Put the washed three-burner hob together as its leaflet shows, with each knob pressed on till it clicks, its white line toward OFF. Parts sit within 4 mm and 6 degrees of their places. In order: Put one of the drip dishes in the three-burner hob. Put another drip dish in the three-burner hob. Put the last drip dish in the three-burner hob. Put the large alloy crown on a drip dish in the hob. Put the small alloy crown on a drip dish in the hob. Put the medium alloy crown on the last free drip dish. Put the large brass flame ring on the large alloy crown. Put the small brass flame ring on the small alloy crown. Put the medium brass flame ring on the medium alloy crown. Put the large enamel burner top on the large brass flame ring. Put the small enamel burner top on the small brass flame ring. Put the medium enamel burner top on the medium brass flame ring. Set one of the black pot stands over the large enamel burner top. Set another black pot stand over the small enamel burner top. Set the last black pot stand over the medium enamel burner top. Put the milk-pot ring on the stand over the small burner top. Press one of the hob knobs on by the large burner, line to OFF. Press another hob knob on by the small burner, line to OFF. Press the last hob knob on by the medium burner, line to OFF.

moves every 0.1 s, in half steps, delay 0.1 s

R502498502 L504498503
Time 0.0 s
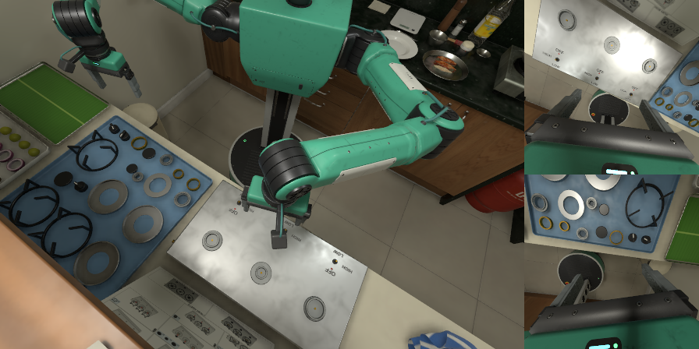C562 R399644395500600500403500526110e382591487 L515634293500600501403500526110e597598332

B504503504
B513510513
B525520524
B535529534
L510506489 B541535541
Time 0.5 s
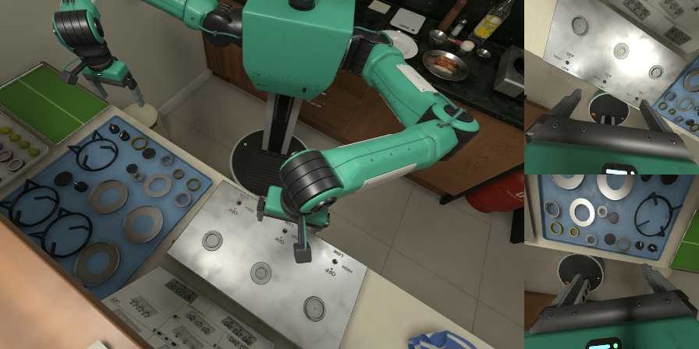C562 R408644376501600500402501519110e386590465 L530633282501600501402501520110e611598325

B543537543
B540534541
B533528534
B524520525
B512510513
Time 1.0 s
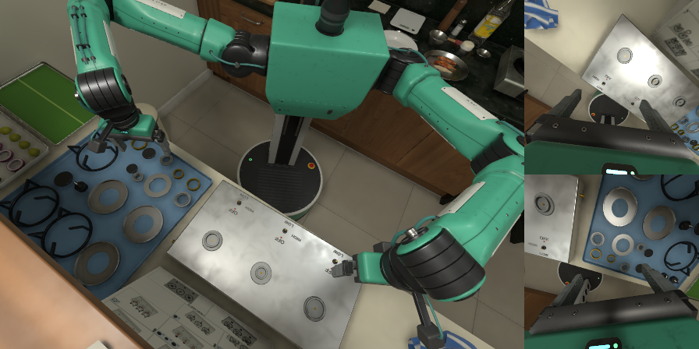C562 R433643336500600500400500506110e398591424 L566634259500600501400500507110e640597313

hold
hold
hold
hold
R507498497
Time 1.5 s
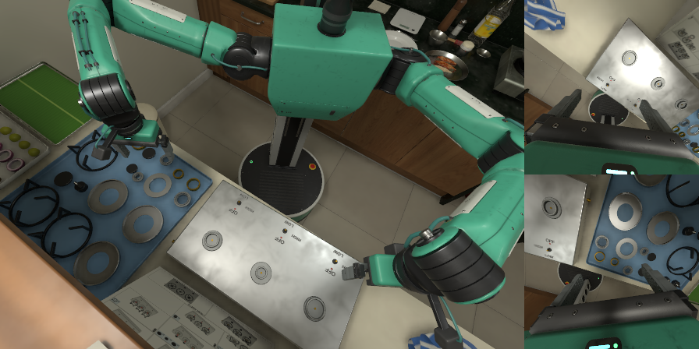C562 R434644335501600500400501506110e398591422 L567633259500600501400500506110e641598313

hold
hold
hold
hold
hold
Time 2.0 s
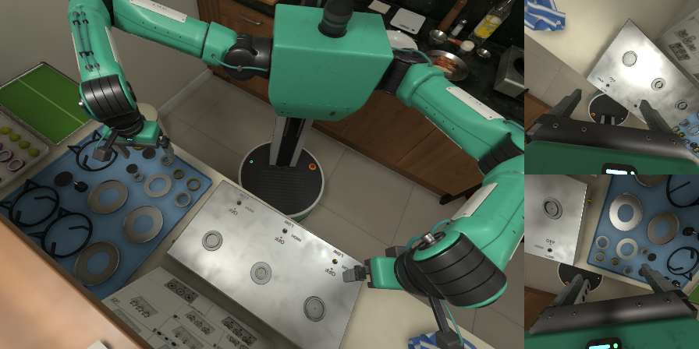C562 R434643335500600500400500506110e398591422 L567634259500600501400500506110e641598313

hold
hold
R497498506500502500500
R493500505
R489502506498504500500
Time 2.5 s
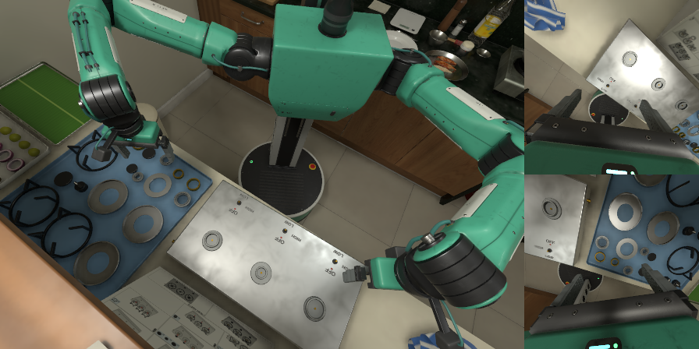C562 R433644335501600500400501506110e398592422 L567634259500600501400500506110e641598313

R487502506498506500500
R483502507498508500500
R481506507500508500500
R478508509498508500500
R476508508498508500500e496518512
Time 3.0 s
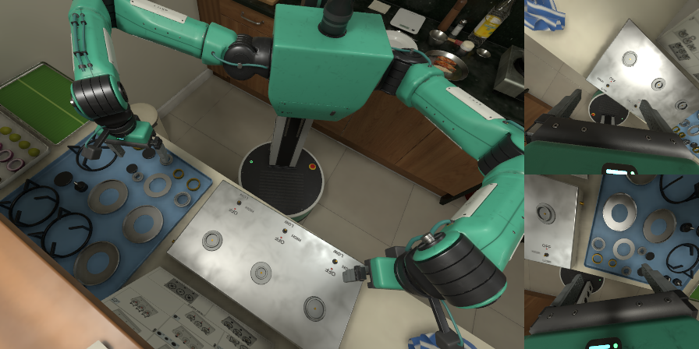C562 R428646336501600499401501513110e398594426 L567634259500600501400500506110e641598313

R476508508498510498500e494526511
R476514508498510498500e494528509
R474516508498510498500e494530509
R475516506500510498500e493534507
R479518507500510498500e493536505
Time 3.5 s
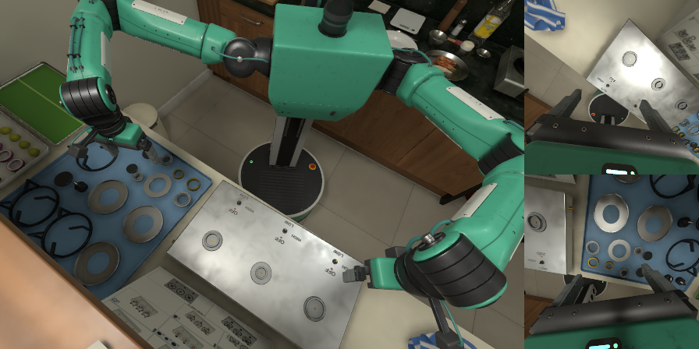C562 R421649338504600497403504522110e397600430 L567634259500600501400500506110e641598313

R481522505500510498500e492542501
R479522503500508498500e492542497
R482522499500508498500e494534499
R484524497500508500500e494534497
R488522496500506500500e493538491
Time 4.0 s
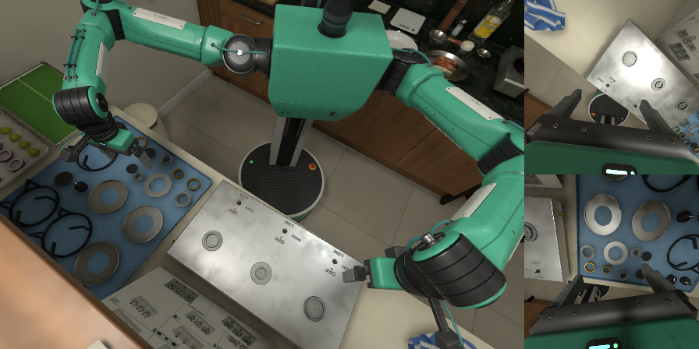C562 R415656338505600497405506530110e395609431 L567634259500600501400500506110e641598313

R491522494500506498500e494534489
R491522492e494532487
R491522492500504500500e495530483
R494520489502504502500e495526481
R496518489502504502500e495520479
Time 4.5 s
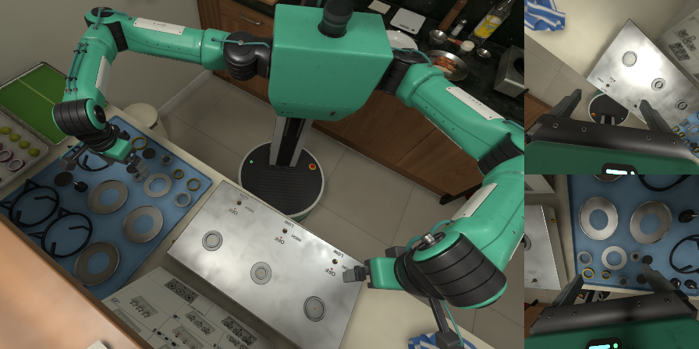C562 R412662335506600497406507534110e394617428 L567634259500600501400500506110e641598313

R498516489e495518481
R498512489500502502500e497518479 Le494502497
R496512489502502502500e497514479
R496510487502502502500e496508477
R498510489502502502500e495506479
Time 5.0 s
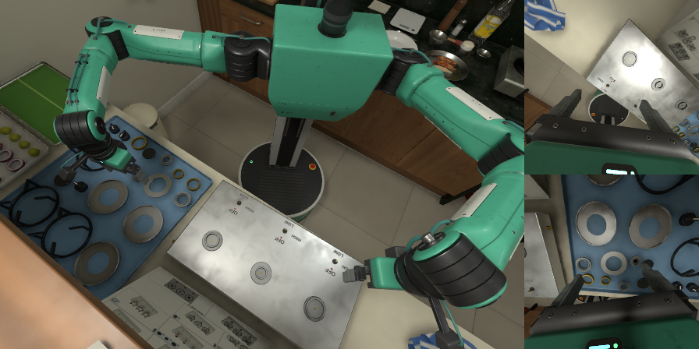C562 R411667331505600499407505536110e394620424 L567634259500600501400500506110e641598313

R498504489501502504500e499506482
R497502491501500504500e499504482
R499504492501500504500e499502484
R499502494e498502486
R499500496500500502500
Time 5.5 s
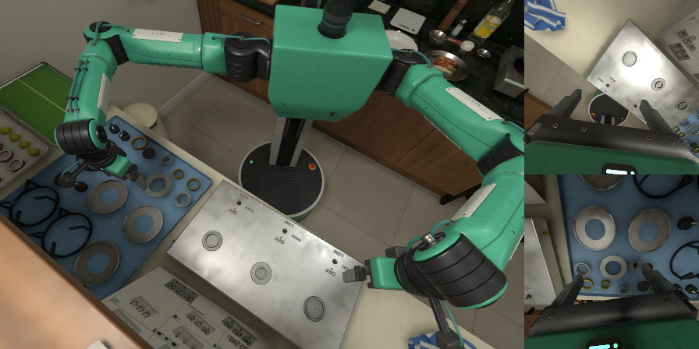C562 R410668328502600500407502537110e393621420 L567634259500600501400500506110e641598313

R498500498500500502500
R500498498
R500498498500500502500
hold
hold
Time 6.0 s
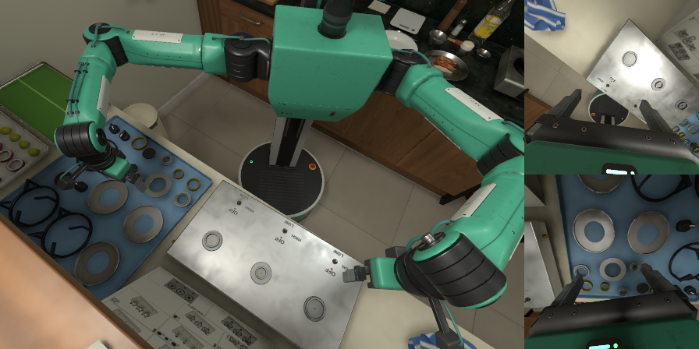C562 R409669327500600500407500537110e393621419 L567634259500600501400500506110e641598313

hold
hold
hold
R505496505
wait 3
R500500500 L513500510
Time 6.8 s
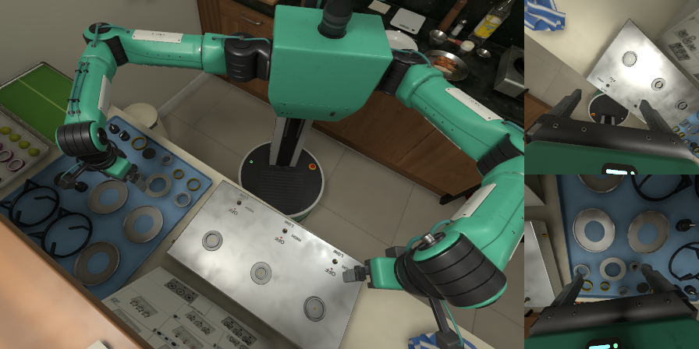C562 R410668328500600500407500537110e393621420 L567634259500600501400500506110e641598313

R500502498 L527502521
R499508496 L545504534
R497512495500500502460 L558506544
R495516493500500502460 L572510556
R493518491500500500460 L583512564
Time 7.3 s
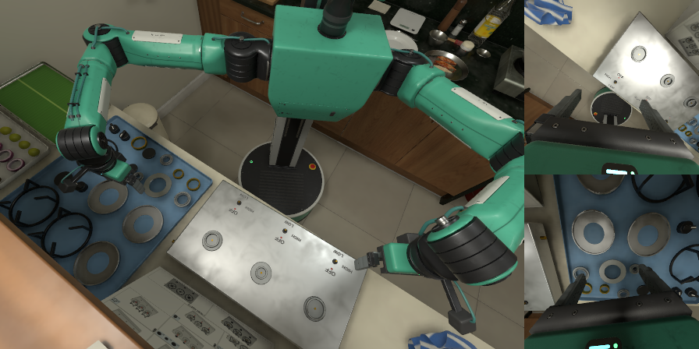C562 R408672326500600500407500537078e393621418 L579636268500600500400500506110e656600318

R491520490500500500460 L588512569
R491522490500500500461 L590514570
R491522490 L590514570
R491520490 L588514569e584514558
R493520491 L588512569e581514564
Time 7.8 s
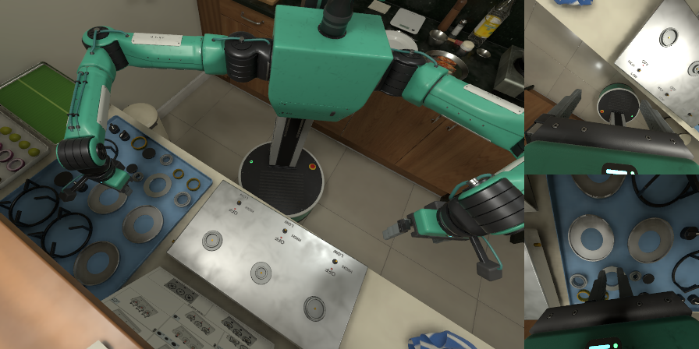C562 R406678323500600500407500537020e393622416 L602639286500600500400500506110e681605331

R493522491 L590512570e578516570
R493520491 L588514567e577520576
R491520490 L588514567
R491520490 L588512569
R491522490500500502500 L588512569
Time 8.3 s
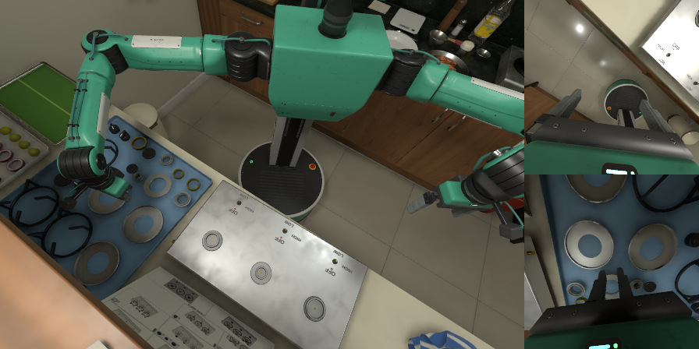C562 R403684320500600500407500537020e393623413 L625643304500600500400500506110e701610353

R492520489 L588514567
R491520490 L590514568
R491520490 L588512569
R491522490 L588512569
R491522490 L586514567
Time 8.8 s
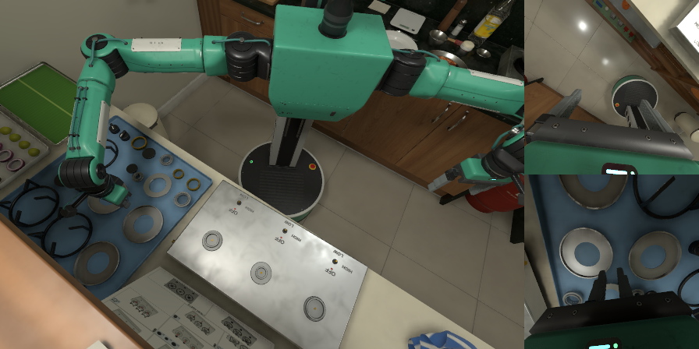C562 R401690317500600500407500537020e394624409 L648647321500600501400500506110e715617381

R491522490 L588514567
R492520489 L588512569
R491520490 L586512569
R491518492e504504490 L577512561e501526602
R493516493 L565510551
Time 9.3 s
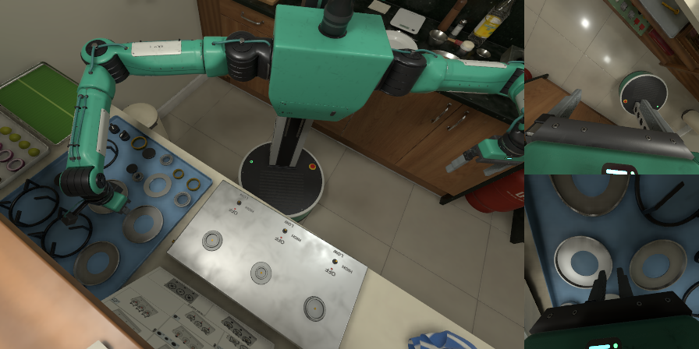C562 R398696314500600500407500537020e394626406 L670650338500600501400500506110e718623413

R495512493 L547506536
R496508497 L531504523
R498502500 L516502513
hold
hold
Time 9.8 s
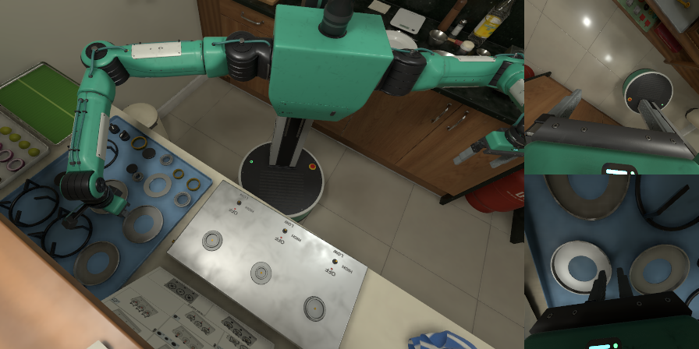C562 R398698313500600500407500537020e394626404 L678651344500600501400500506110e717626422

L500498502
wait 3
R500498502 L499498504
hold
L502498502
hold
hold
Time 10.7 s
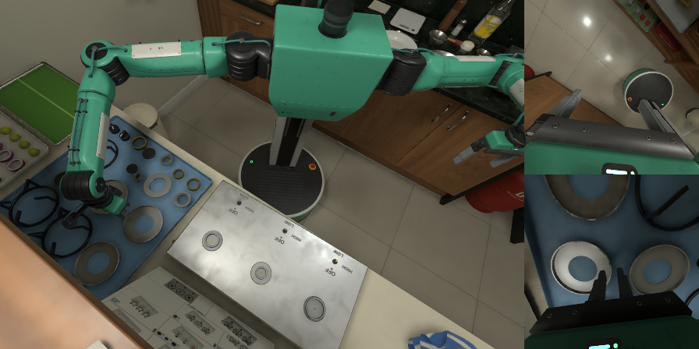C562 R397698313500600500407500537020e394626405 L678651344500600501400500506110e717626422

R500520498
R501538494
R501540494
R500526500
R500514502
